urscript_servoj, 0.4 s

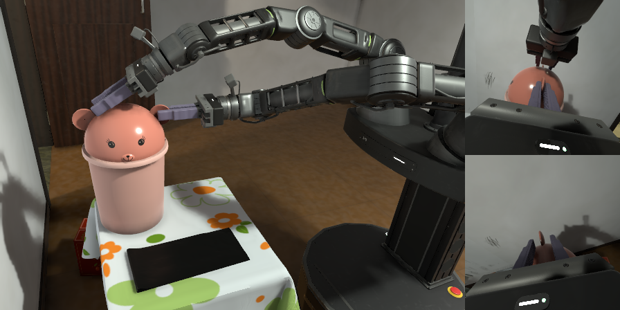R joints 0 66 14 37 115 -30 38, 908 -188 923, 83 -8 -55, -9 -100 0, 38. L joints -12 82 36 70 14 -65 118, 764 -175 894, 99 -9 -4, -10 -100 0, 9. Torso joints 451. Camera 936 642 1225, -37 -80 -47, -92 39 6
servoj([-0.0030, 1.1538, 0.2485, 0.6510, 2.0038, -0.5163, 0.6712]) # right
rq_move(167) # right
servoj([-0.2042, 1.4328, 0.6328, 1.2135, 0.2470, -1.1350, 2.0577]) # left
rq_move(235) # left
set_torso([0.451])

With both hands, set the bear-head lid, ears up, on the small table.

servoj([-0.0018, 1.1377, 0.2292, 0.6914, 1.9883, -0.4969, 0.7087]) # right
servoj([-0.1977, 1.4169, 0.6363, 1.2681, 0.2487, -1.1736, 2.0639]) # left
rq_move(255) # left
